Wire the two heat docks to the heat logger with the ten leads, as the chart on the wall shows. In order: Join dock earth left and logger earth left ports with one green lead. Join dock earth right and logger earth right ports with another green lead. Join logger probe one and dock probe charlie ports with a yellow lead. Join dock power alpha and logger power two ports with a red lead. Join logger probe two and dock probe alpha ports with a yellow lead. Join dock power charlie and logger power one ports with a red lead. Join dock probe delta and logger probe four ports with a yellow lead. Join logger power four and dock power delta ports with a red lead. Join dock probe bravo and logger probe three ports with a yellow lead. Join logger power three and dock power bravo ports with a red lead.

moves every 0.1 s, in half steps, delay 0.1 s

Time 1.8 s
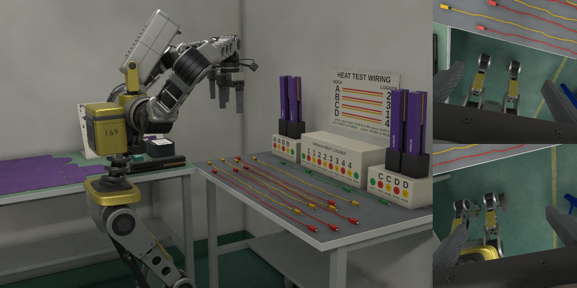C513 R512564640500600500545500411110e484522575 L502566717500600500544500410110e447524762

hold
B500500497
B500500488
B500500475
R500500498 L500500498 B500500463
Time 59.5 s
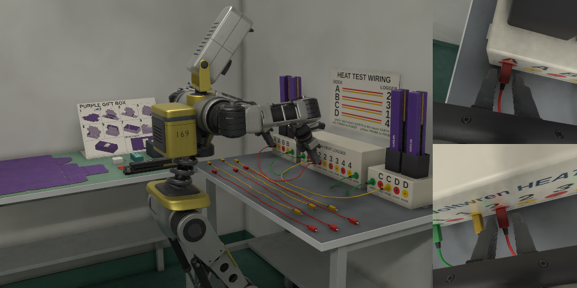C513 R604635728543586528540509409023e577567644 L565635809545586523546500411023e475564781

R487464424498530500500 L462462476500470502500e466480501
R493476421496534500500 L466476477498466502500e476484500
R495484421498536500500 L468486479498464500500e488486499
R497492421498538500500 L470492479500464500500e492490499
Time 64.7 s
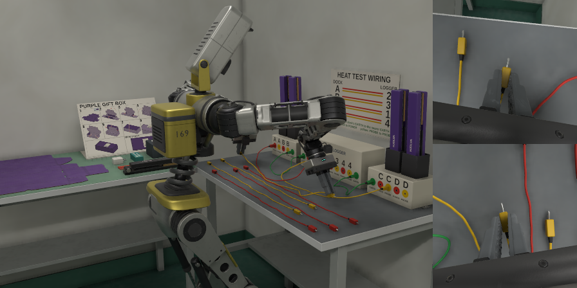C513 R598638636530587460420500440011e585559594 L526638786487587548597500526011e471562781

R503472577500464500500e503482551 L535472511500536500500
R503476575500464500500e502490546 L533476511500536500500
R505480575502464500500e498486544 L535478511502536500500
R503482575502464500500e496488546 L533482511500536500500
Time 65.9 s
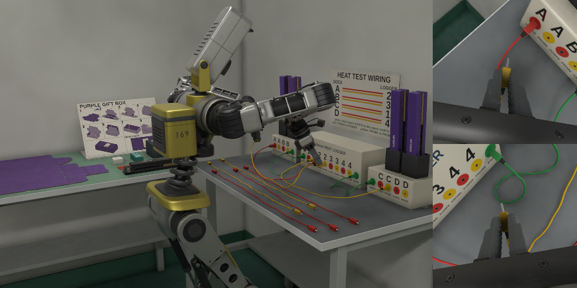C513 R598626686550587494489499401011e583553623 L548626792526587542584501446011e465559781

R495504574502464500500 L528504507500536500500
R497508572500464500500 L528508507500536500500
R499512572500464500500 L527514509500536500500
R501518570500464500500 L529520509500536500500
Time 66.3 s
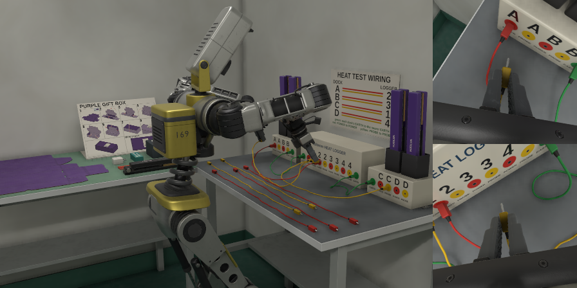C513 R598627704549587509519500402011e581556633 L555628794538587532564501423011e465560782

R510528561502466500500 L535532511500532500500
R523536552502472500500 L541540516500528500500
R533536537500482500500 L541538518500518500500
R532528525 L535528517500508498500e543502496
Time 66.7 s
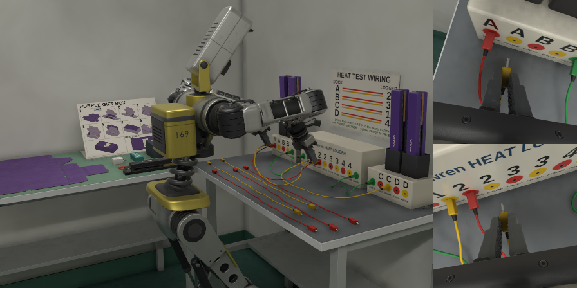C513 R601634717545587520541500409011e580562638 L563635797544587522545500411011e472562781

R519514510502498498500 L521514510e526496496
R506504503 Le508498499
R500500498500500500500
hold
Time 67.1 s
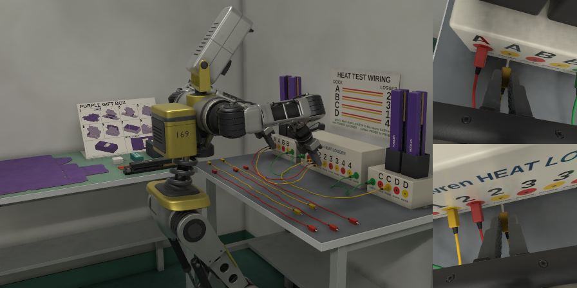C513 R604637719546586522543500410011e579564639 L567638799545587522543500410011e476562781

hold
R504500502 L504502502500502502500
R510500505 L508502503
R511502507 L512502505
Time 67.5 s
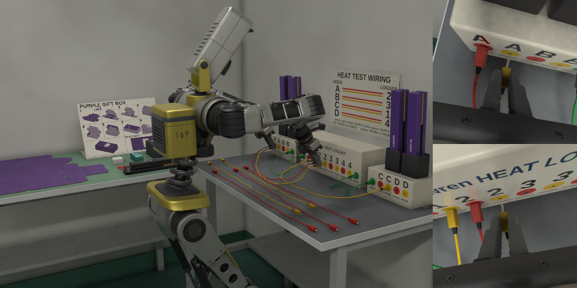C513 R605637719546586522543500410011e579564640 L567638799545587521543500410011e476562781

R511500507 L513500507
R515500507 L517498508
R523500510 L525498510
R525500512 L527500513
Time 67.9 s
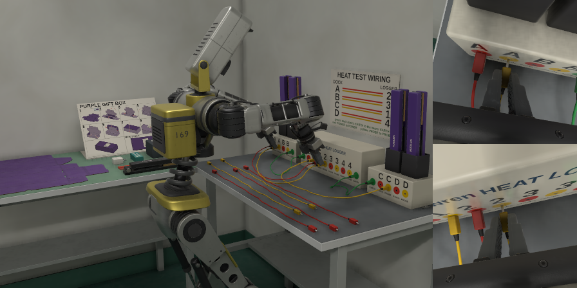C513 R607637720545586522543500410011e579565641 L569638800544587521543500410011e479562780

R525500510 L525500512
R521502510 L525500512
hold
hold
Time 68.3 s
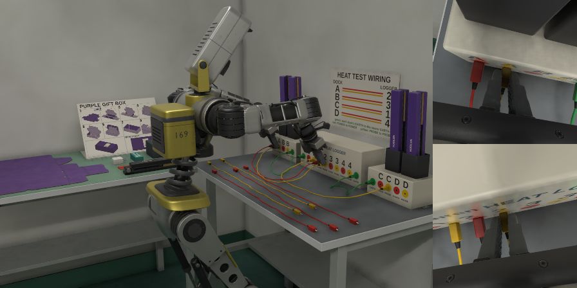C513 R609637721544587521543500410011e578567642 L571638801543588521543500410011e482563780

R506502503 L506502503
R498502498 L496502500
R496500498 L496502498
R496500498
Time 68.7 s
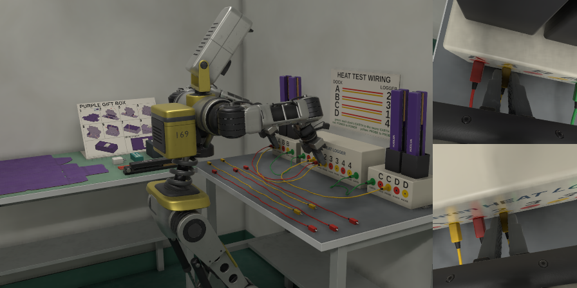C513 R609637721545586522543500410011e578566642 L571638801544587521543500410011e481563780

hold
hold
R498500498500500500510 L498500500500500500510
R500500500 L500500500
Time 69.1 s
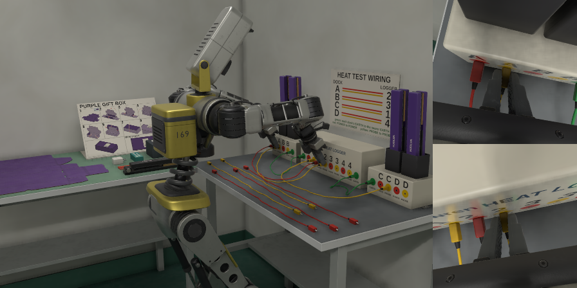C513 R609637721546586522543500410021e579566641 L571638801544587522543500410019e480563780

hold
hold
hold
R490478481498506500503 L487478491500496500503
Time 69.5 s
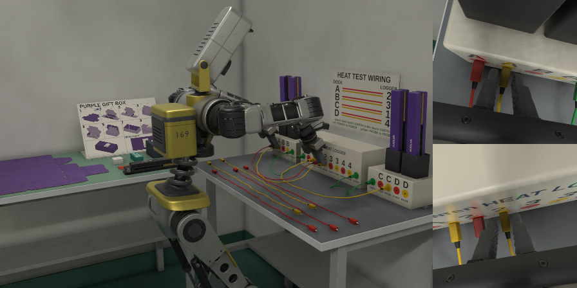C513 R609637721546586522543500410021e578566641 L571638801544587522543500410021e480563780

R482458460498512500500 L474458479500488500500
R482454434500520500500 L467452469500478500500
R488466415500530502500 L465464463500470500500
R497478405500536502500 L469476461500466500500
